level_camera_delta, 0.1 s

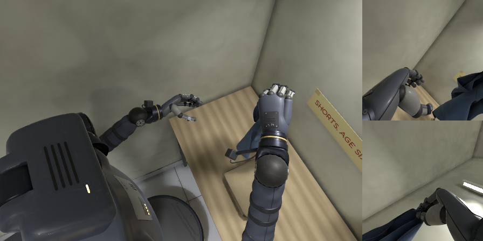R 204 570 367, 43 44 79, -23 -79 57, 0, tips 17 39 125, 22 54 127, 3 48 126, -12 47 122, -28 49 109. L -15 817 464, 91 29 -29, -30 0 -95, 58, tips 15 -10 124, 21 -83 126, 4 -83 125, -12 -83 122, -28 -85 109. Base. Camera 1916, -8 89 46, 100 9 0

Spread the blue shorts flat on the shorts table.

R499498499495507511500t503538480i497478490m502489494r500500500l500501500 L500500500500500500501t500501500i501499500m500500500r500500500l500500500 B500500500
